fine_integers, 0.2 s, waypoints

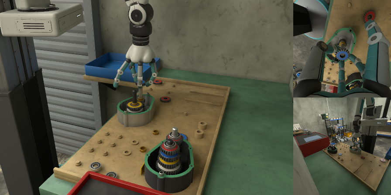R 444 -72 147, -2 4 -100, 64 -77 -5, 36, tips 0 -25 145, 89 -29 145, 16 22 147, -16 20 147, -90 -29 144. Base. Camera 527 -1002 527, -6 90 -43, 100 6 0
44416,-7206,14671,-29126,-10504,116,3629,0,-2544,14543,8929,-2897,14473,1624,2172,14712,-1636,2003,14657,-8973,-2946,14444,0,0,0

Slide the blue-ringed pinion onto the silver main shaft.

44402,-7166,13702,-29127,-10505,108,2159,0,-1877,14239,8939,-2897,14465,1286,1523,14394,-1314,1636,14460,-8962,-2936,14449,0,-13,0
